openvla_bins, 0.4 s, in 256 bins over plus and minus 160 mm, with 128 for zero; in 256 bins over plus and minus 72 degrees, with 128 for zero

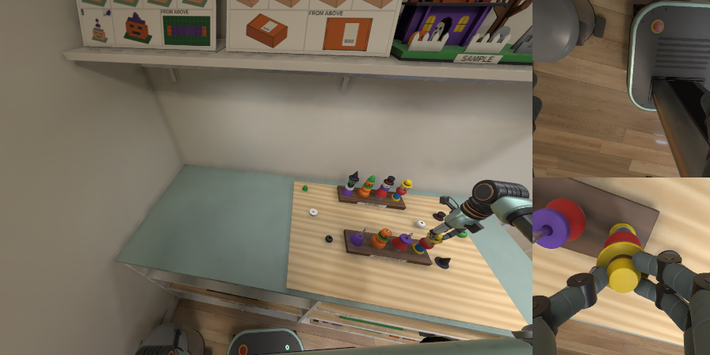R 621 208 642, 0 70 71, 98 -15 15, 17, tips 0 -17 145, 12 16 146, -12 17 146. L -253 583 560, 0 70 71, 100 -3 3, 126, tips 0 75 145, 12 -74 147, -12 -74 147. Base. Camera 1569, 0 -70 -71

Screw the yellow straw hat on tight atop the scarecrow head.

129 128 129 128 180 181 3 128 128 128 128 128 128 128 128 128 128 128 128 128 128 128 255 128 128 128 128 128 128 128 128 128 128 128 128
